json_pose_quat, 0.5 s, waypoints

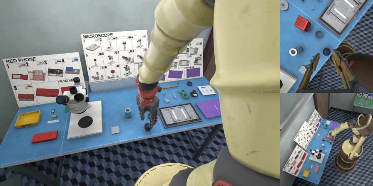R 403 44 99, 6 -6 -100, -69 -72 0, 50. Base. Camera -13 137 695, 72 -9 -69, -11 -99 1
{"arm": {"position": [0.403, 0.044, 0.099], "rotation": [0.017, 0.927, -0.373, 0.040], "gripper": 0.050}, "base": [0.000, 0.000, 0.000]}

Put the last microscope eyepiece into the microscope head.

{"arm": {"position": [0.406, 0.039, 0.046]}}
